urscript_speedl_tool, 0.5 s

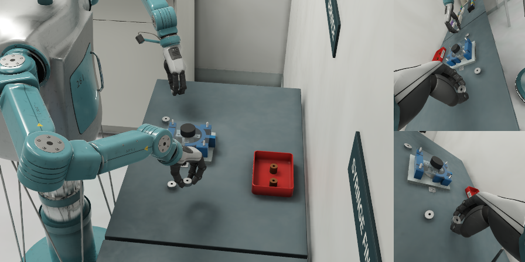R -24 996 1094, 1 100 0, 78 -1 62, 17, tips 15 32 124, 24 64 125, 6 63 125. L -68 989 1519, 0 100 0, -45 0 89, 16, tips 15 -31 124, 24 -62 125, 6 -62 125. Base. Camera 1062, 0 61 80, 100 0 0

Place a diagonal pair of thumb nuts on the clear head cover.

speedl(in_tool([0.055, 0.086, -0.065, 0.01, 0.00, -1.34]), a=5) # right
rq_move(251) # right
set_thumb([0.000, 0.000, 0.000]) # right
set_index([0.000, 0.000, 0.000]) # right
set_middle([0.000, 0.000, 0.000]) # right
speedl(in_tool([0.107, -0.194, -0.051, 0.00, 0.00, -1.13]), a=5) # left
rq_move(251) # left
set_thumb([0.000, 0.000, 0.000]) # left
set_index([0.000, 0.000, 0.000]) # left
set_middle([0.000, 0.000, 0.000]) # left
set_base([0.000, 0.000, 0.000])
